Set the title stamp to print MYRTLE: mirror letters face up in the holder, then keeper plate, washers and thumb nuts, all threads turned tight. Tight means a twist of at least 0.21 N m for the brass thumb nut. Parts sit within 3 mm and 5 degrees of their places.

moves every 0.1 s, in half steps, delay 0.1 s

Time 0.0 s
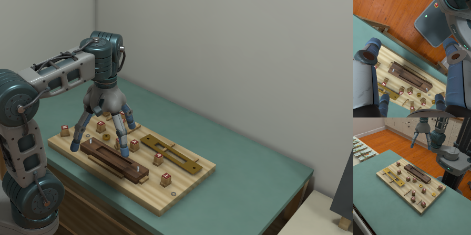C532 R468679506500600500432500574160t500407658i593500658m500593658r407500658e426623452

hold
Ri503500499r497500499
Ri511500495r489500495
Ri518500490r482500490
Ri523500486r477500486
Ri515500490r485500490
Ri514500490r486500490
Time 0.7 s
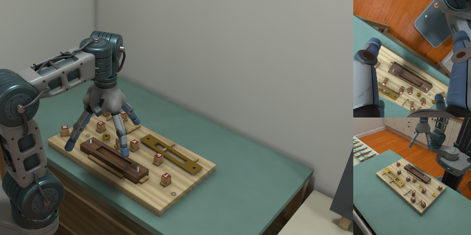C532 R468679506500600500432500574160t500407658i615500646m500593658r385500646e426623452

Ri509500492r491500492
hold
Rt500501500m500499500
R497502507500504500500t500512500i501500499m500488500r499500499
R491506515500512500500e479506516
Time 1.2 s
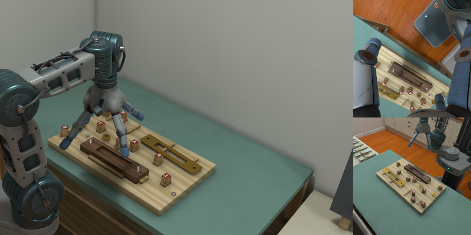C532 R468679506500600500433500574160t500410658i624500638m500590658r376500638e426623452

R482514531500526500500t500511499m500489499e458516535
R468522550500540500500t500511499m500490499e437524558
R460528562500550500500t500512500m500489500e432526568
R453530567499554498500t500513500m500488500e454520554
R451528568499556498500t500513500m500488500e477510541
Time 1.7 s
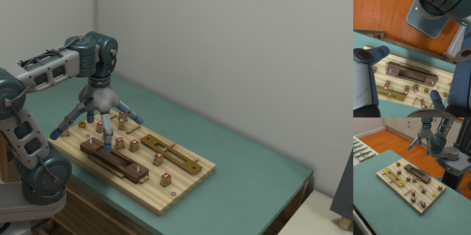C532 R460686520500600500465500594122t500431657i624500638m500572658r376500638e414628465

R453526567499556498500t500512500m500488500e489500538
R457532569500556500500t500512500m500488500e495496539
R458536571500554500500t500512500m500488500
R455534570500554500500t500512500m500488500
R455532570500556500500t500512500m500488500
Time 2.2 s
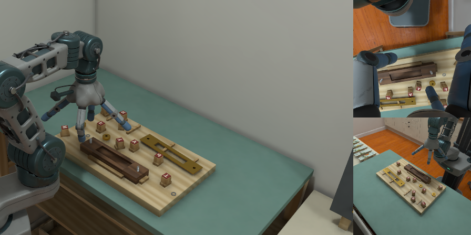C532 R449695538500600499516501599086t500450657i624500638m500554658r376500638e412627476

R457532569503556501500t500512500m500488500
R457534569503556501500t500512500m500488500
R455534570503556501500t500512500m500488500
R455534570502554499500t500511500m500487500
R457532569502554499500t500505500m500488500
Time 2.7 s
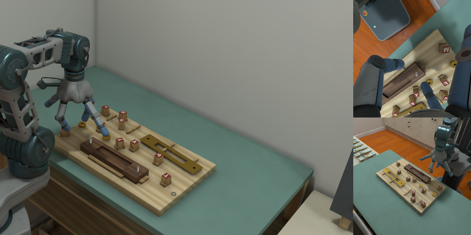C532 R437704556500600499563500577049t500468658i624500638m500537658r376500638e409624492

R457532569503556501500m500497499
R459532568503554501500t500509497i497500503m500488496r503500503
R460530567503550501500t500501500i500500499m500498500r500500499
R469526554503542501500t500507497i498500502m500488496r502500502
R478518536503528501500t500511495i496500503m500481492r504500503
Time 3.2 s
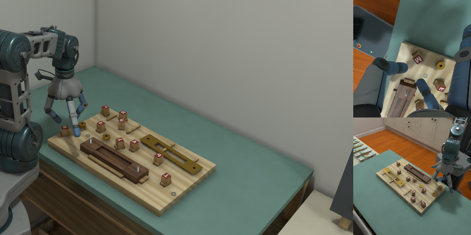C532 R427712573500600499592500540033t500474656i623500639m500526656r377500639e407623509

R489508519503514501500t500498501i501500499m500502501r499500499
Rt500493503m500508504
R500500500500500500500
hold
R500500500
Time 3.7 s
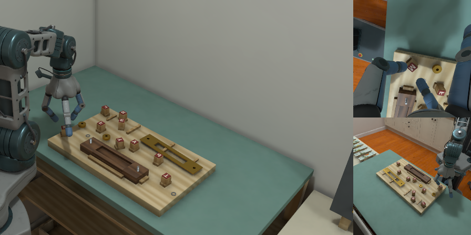C532 R425713576500600500594500533036t500472657i624500638m500527657r376500638e406623511

R500504500
R500518500
R500532500501502502500
R500540500
R502540499
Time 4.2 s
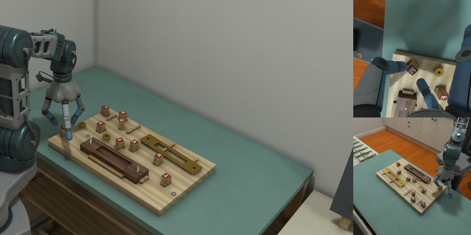C532 R425719576500600500594500533036t500472657i624500638m500527657r376500638e407623513

R500530500
R500516500t500504500m500495500
hold
Rt500504500m500495500
Rt500504500m500495500
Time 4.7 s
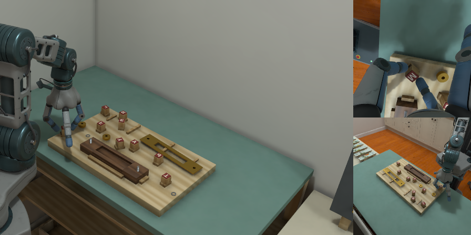C532 R425723576500600500594500533028t500476657i624500638m500523657r376500638e408623515

Rt500504500m500495500
Rt500504500m500495500
Rt500505500m500495500
Rt500501500m500498499
Rt500501499i497500502m500496498r503500502
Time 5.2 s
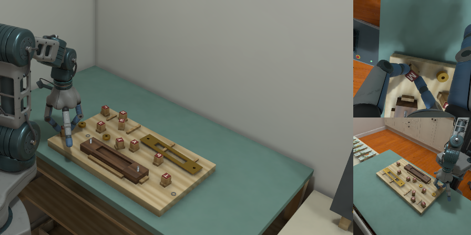C532 R425723576500600500594500533020t500480658i624500638m500519659r376500638e408623515

Ri496500504r504500504
Rt500503499i494500505m500495498r506500505
Ri495500504r505500504
hold
hold
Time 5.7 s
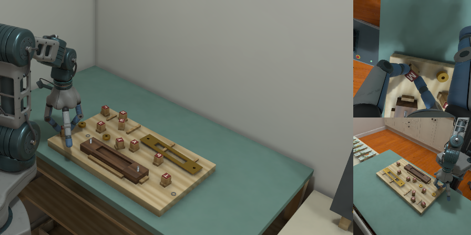C532 R425723576500600500594500533020t500480658i617500644m500519658r383500644e408623515

R502494499
R504482495
R517464486502496499500i499500501r501500501
R536444474503488498500
R558442457502482496500
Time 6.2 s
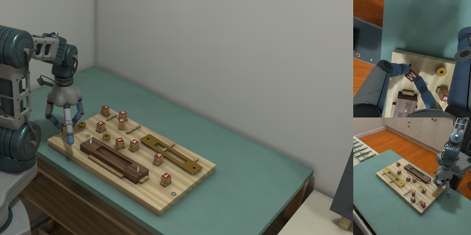C532 R429716573500600502593499536020t500480658i616500645m500519658r384500645e407623509

R577452442504476495500
R589472435504474495500
R594488431504474495500
R593498430503472493500
R591500431503472493500
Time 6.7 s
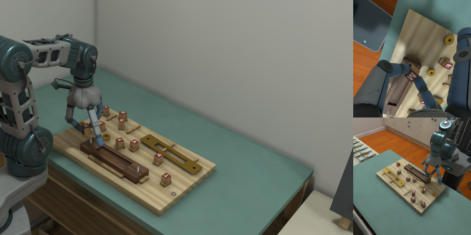C532 R451709556504600507582493557020t500480658i616500645m500519658r384500645e411623494

R591500431503474493500
R592500432503474493500
R589500435504474492500
R584500438504474492500
R565500450503480493500
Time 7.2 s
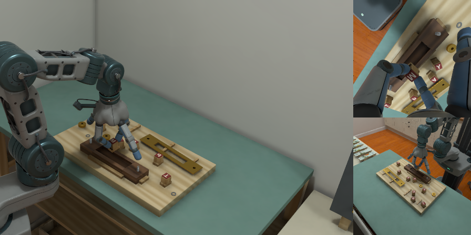C532 R475709538507599512564486575020t500480658i616500645m500519658r384500645e418623486

R546500468501488494500
R525500484499494496500
R508500495499498498500
hold
hold
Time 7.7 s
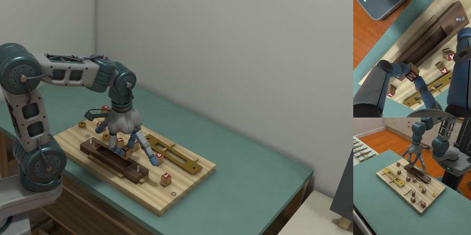C532 R481709534509599513559484579020t500480658i616500645m500519658r384500645e420623485

R500500500
R500504500
R500518500498502501500
R500530500497502502500
R500532500
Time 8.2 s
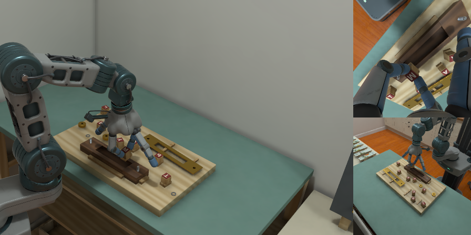C532 R481712534508599511560486579020t500480658i616500645m500519658r384500645e421623486

R498526501
R498516501
R500510500
R498504497
R498502497497500502500
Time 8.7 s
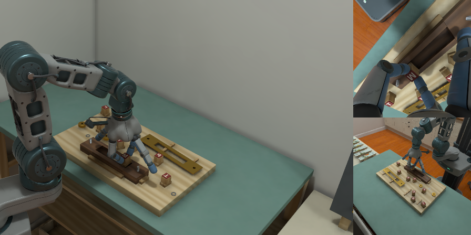C532 R481717534508599511560486579020t500480658i616500645m500519658r384500645e423623487

R500502500492500505500
R505506504488500508500
R505508504487500509500
R505508504487500509500
R505506504490500507500
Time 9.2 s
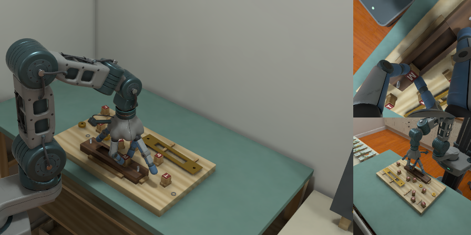C532 R482718534501600501561498579020t500480658i616500645m500519658r384500645e429623493

R504506502493500504500
R503504498497500502500
R502502499498500501500
R502500499
hold
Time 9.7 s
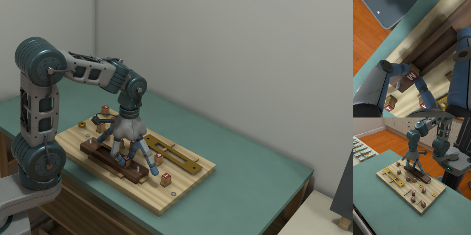C532 R482719534499600498561502579020t500480658i616500645m500519658r384500645e432623495

hold
Rt500502499m500497499
Rt500501500m500499500
Rt500499500m500501500
Rt500496500m500503500
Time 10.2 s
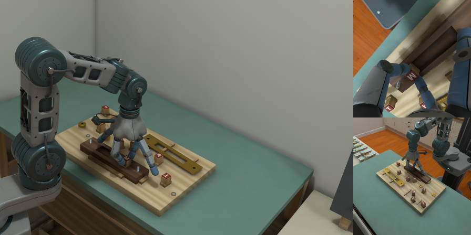C532 R482719534499600498561502579021t500480658i616500645m500520658r384500645e432623495

Rt500494500m500506500
Ri504500497m500506499r496500497
Rt500498500i506500495m500504499r494500495
Ri506500495r494500495
R500498500i505500496r495500496
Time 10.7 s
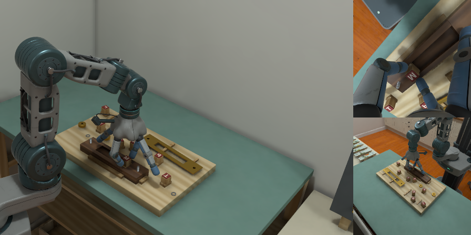C532 R482719534499600498561502579032t500474658i621500641m500526657r379500641e432623495

R499488503500498500500
R499476506500490500500t500498500m500502500
R496466512500468500500i501500499r499500499
R494464520498444501500t500498500
R492476532498420501500
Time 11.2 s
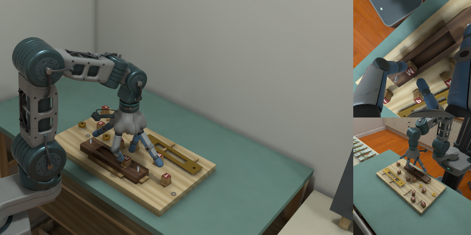C532 R482713536499600498541502591036t500473658i624500638m500527657r376500638e430623494

R489492538498402501500
R487502542497394502500
R486504540497394502500
R489504541497394502500
R489504541497394502500
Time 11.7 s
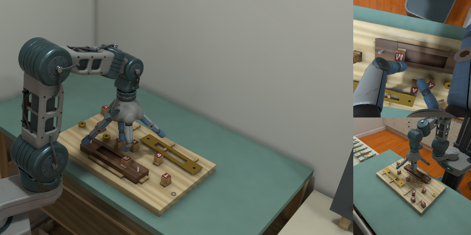C532 R479712547501600495450505587036t500472658i624500638m500528657r376500638e435623498

R489506541495394503500
R487504542495394503500
R487504542496394505500
R486504540494394506500
R489504538494400506500
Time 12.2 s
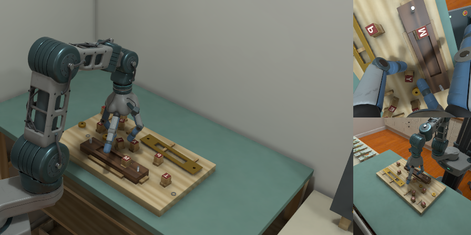C532 R475713558503600492400503507036t500472658i624500638m500528657r376500638e438625505

R490504535496410505500
R492504524497434502500
R495502515498460501500
R498500508500482500500
R499500503500494500500
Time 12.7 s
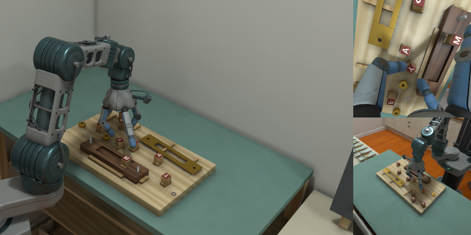C532 R474714564505599491410500456036t500472658i624500638m500528657r376500638e439627509

hold
hold
R500502500
R500514500
R502528499
R502538499
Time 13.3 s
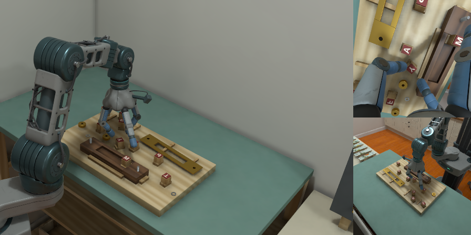C532 R474716564505599491411500455036t500472658i624500638m500528657r376500638e440627510

R500538500
R499528498
R499516498t500506500m500495500
hold
Rt500506500
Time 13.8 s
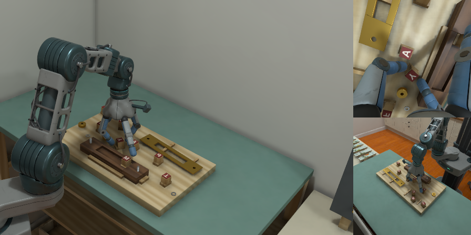C532 R474723564505599491410500455032t500475658i624500638m500526657r376500638e441628512

Rt500506500m500495500
Rt500506500m500495500
Rt500506500m500495500
Rt500502499m500499499
Rt500502498i498500501m500497498r502500501
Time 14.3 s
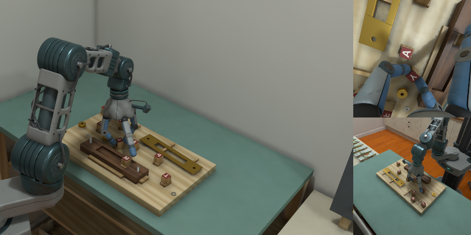C532 R474723564505599491410500455020t500482659i624500638m500521658r376500638e441628512

Ri497500502r503500502
Ri496500504m500496498r504500504
Ri496500503r504500503
Ri496500503m500497499r504500503
Ri496500503r504500503
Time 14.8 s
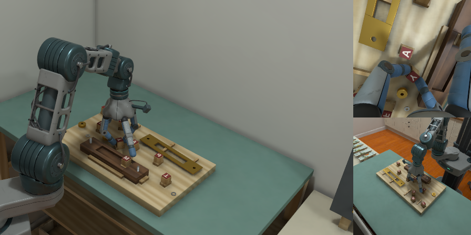C532 R474723564505599491410500455020t500482657i619500642m500521657r381500642e441628512

hold
R502494499
R502482499500504500500
R501462494502518499500
R500440486505540497500
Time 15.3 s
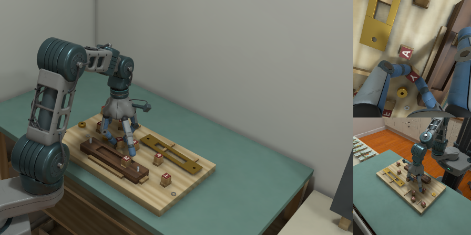C532 R474721563505599491409501458020t500482657i616500644m500521657r384500644e440627510

R502434474509566496500
R502442467513588494500
R505462463514600496500
R504482462515606497500
R505496461514608500500
